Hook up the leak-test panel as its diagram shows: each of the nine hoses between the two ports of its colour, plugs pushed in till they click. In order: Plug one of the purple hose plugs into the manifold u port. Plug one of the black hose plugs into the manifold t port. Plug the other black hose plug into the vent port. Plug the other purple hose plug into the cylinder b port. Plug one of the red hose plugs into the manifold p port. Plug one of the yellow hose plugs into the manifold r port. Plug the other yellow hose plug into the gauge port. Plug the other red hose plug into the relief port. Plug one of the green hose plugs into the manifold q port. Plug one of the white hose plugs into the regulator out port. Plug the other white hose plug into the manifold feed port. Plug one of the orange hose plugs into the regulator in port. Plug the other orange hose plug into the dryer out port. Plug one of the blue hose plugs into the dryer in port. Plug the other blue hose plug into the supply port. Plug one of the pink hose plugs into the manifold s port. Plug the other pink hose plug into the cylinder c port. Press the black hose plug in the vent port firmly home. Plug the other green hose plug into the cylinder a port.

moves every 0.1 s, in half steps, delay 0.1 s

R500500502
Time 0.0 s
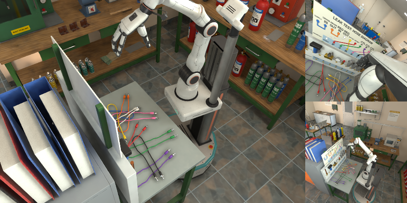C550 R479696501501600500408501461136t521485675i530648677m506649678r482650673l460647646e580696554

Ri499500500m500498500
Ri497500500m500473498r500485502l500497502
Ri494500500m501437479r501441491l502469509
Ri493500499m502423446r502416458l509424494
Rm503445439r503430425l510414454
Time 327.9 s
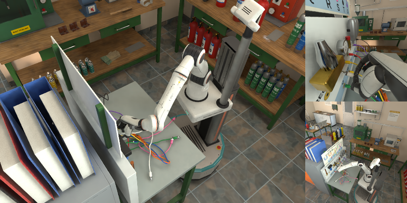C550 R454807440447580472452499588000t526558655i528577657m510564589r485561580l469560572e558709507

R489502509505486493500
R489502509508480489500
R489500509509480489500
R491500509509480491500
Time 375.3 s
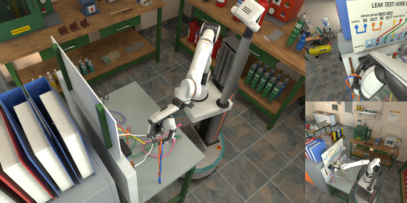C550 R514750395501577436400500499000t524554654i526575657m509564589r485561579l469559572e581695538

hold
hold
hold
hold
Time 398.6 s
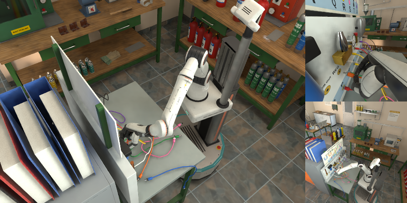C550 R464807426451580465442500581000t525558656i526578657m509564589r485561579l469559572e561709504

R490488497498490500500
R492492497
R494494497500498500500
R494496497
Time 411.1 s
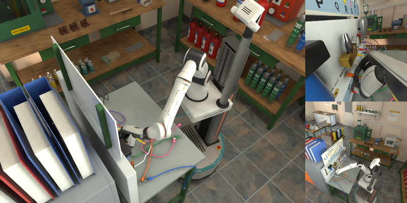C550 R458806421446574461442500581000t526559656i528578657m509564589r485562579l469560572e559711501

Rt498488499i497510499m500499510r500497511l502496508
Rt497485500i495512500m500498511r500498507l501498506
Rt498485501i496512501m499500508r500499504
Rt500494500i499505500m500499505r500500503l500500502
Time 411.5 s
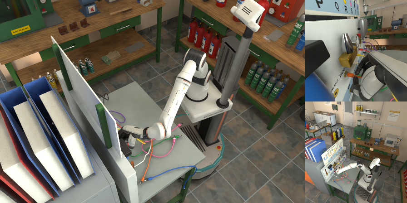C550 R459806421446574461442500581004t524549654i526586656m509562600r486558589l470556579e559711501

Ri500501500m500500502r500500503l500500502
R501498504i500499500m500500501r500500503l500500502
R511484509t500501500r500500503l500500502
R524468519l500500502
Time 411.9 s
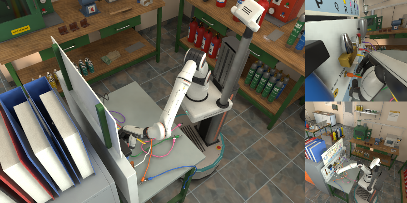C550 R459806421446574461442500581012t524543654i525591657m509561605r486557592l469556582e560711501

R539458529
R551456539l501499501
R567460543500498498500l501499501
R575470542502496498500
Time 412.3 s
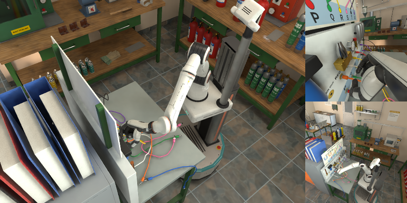C550 R466798427446574461441500581011t524543654i525591657m509561605r486557594l469556584e565705509

R580490521504494497500
R582514489505490495500
R578534460505488495500
R569542449507488493500
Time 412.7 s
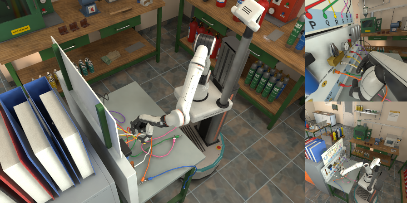C550 R484796430449576459437500578011t524543654i525591657m509561605r486557594l470555584e573700518

R566546444507486493500
R561548447505486493500
R557560453503486492500
R545572462503486494500
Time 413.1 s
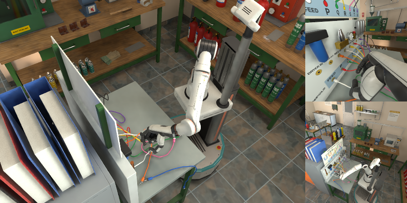C550 R499806419456580459430499572011t524543654i525591657m509561605r486557594l470555584e575703510

R529578478503486494500
R518580488503488494500
R509568495503492496500
R506548499500494498500
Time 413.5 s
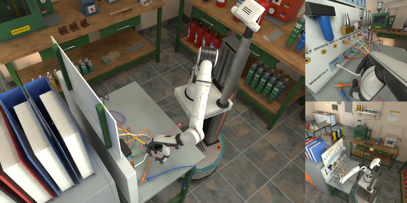C550 R506823412463583457424499565011t524543654i525591657m509561605r486557594l470555584e575708500

R504526501
hold
hold
hold
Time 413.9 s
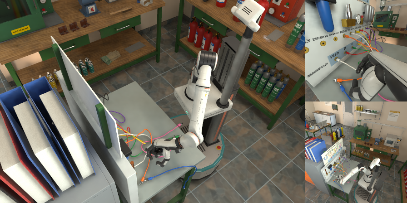C550 R507830412465583457422500563011t524543654i525591657m509561605r486557594l470555584e574710497

hold
R490506499500494500500
R482514496500486500500
R480518497500476500500
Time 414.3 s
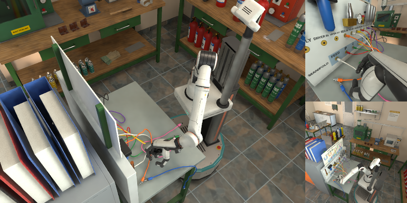C550 R506831411466583456420500560011t524543654i525591657m509561605r486557594l470555584e574710497

R482516498498470500500
R480514497498468500500
R480514495500466500500
R480514495500466502500
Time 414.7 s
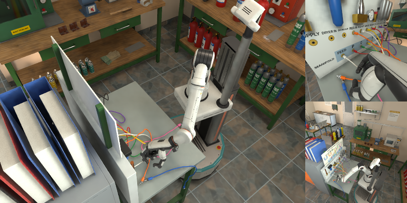C550 R502836409477583449409500541011t524543654i525591657m509561605r486557594l470555584e570710499

R482514498498470502500
R484512498498472500500
R486512498500472500500
R486510498500476500500
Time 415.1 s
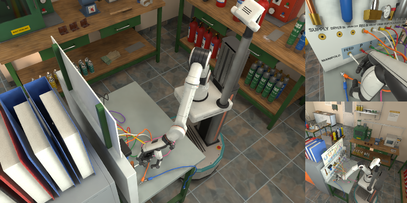C550 R499839407490583445402500519011t524543654i525591657m509561605r486557594l470555584e566709501

R486510498498478500500
R486508498498478500500
R488508500498480500500i500499500
R488508498498482502500
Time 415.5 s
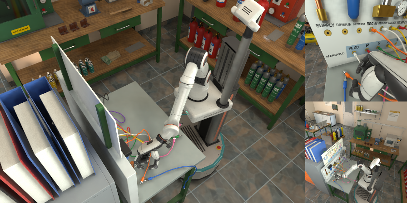C550 R497842406499583445400500501011t524543654i525590657m509561605r486557594l470555584e561710502

R488508498500484500500
R488508498500488500500
R490506499498492500500
R494504499
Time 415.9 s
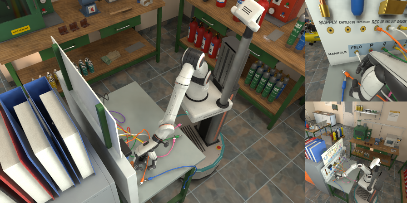C550 R495845406505583445400500491011t524544654i525589656m509561605r486557594l470555584e557711502

hold
hold
Ri500501500
hold
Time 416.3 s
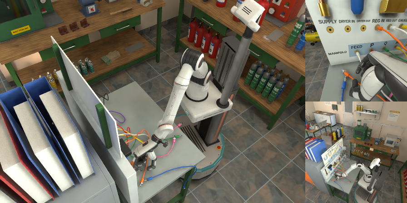C550 R494845405506583444400500490010t524544654i525589656m509561605r486557594l470555584e556712502

hold
R496504485t500501500i500499500
R490512470t500502500
R489518464t501509497i501493497m500500497r500500497l500501498
R490516470t500501499i500499500m500501500r499500500l500500501
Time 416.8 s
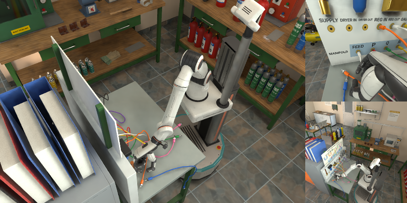C550 R493847402506583444400500490009t524544654i525587656m509561605r486557594l470555584e555714499

R494516481t501507497i501494498m500500498r500500498l500500498
R499520490t499498502i499503502m500500502r500500502l500500501
R501524494i499503502r500500501
R504526497i499505503
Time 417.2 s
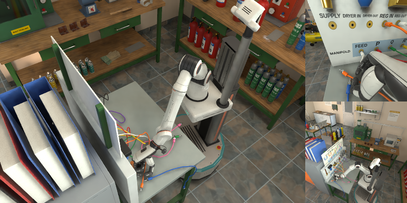C550 R491850398504583444400499491001t525550652i526583655m509561603r486557592l469556583e553718495

R504520497t500498501
hold
hold
Ri500499500
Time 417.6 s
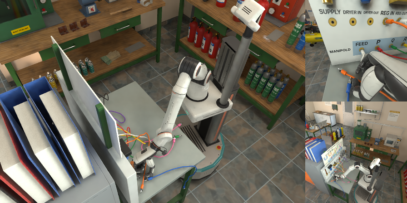C550 R491853397503582443400498491007t524547655i525589658m509562605r486557594l469556584e553720493

hold
Rt500506499i501494499
Rt500505500
Rt500504500i501494499
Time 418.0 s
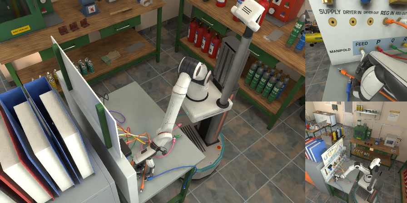C550 R491853397503582443400498491006t524548655i525588657m509561605r486557594l469556584e553720493

Rt500502500i501494499
Rt500502500
Rt500503500i500495500
Rt500503500i500495500
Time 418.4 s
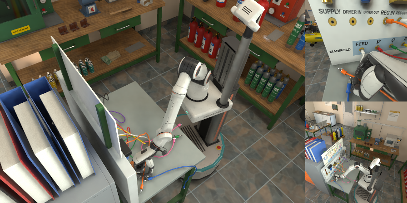C550 R491853397504582444400498491000t524552655i526582657m509561605r486557594l469556584e553720493

Rt500504500i500495500
Rt500504500i501494500
Rt500504500i501494500
Rt500504500i501494499
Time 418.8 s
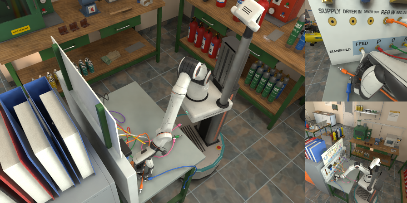C550 R491853397504583444400499491000t524556655i526579658m509561605r486557594l469556584e553720493

Rt500505499i500498498
Rt500501499i500497498
Rt501506497i501492496m500500499r500500499l501500499
Rt502511494i503486493m500500496r500500496l501501496
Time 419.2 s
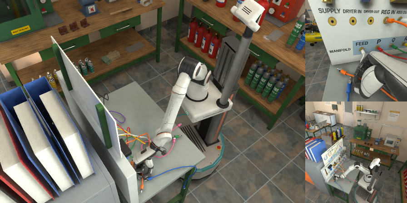C550 R491853397504583444400499491000t524558656i526578658m509561605r486557594l469556584e552720493

Rt503516491i504482490m500499495
Rm500500495r500500496l501501496
Rm500500495r500500496l501501497
Rm500500495r500501496l501501497
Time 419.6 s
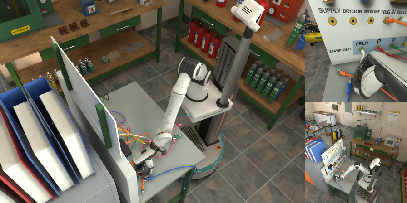C550 R491853397504583444400499491000t524558656i526576658m509561600r486557590l470557580e552720493

R504498501m500500496r500501496l500501497
R504484501m500500496r500501496l500501497
R504472501m500500496r500501496l500501497
R504464501m500501496r500501496l500501497
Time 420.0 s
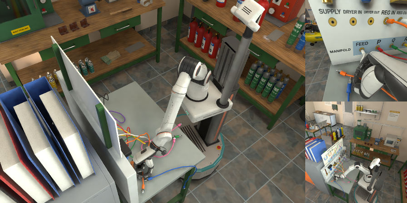C550 R492852397505583444400500491000t524557656i526576658m510561594r486558585l470558576e553719494

R502466502l500501497
Rm500502498r499502498
Rm500502498r499502498
hold
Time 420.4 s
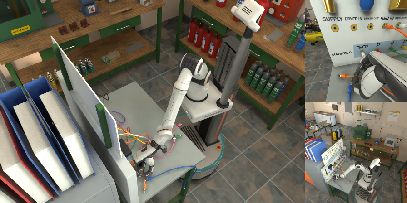C550 R493847397506583444400501490000t524557656i526575658m510563590r486559581l469560573e555716497

Rr500501499
hold
hold
R501470504
R507452507500500502500
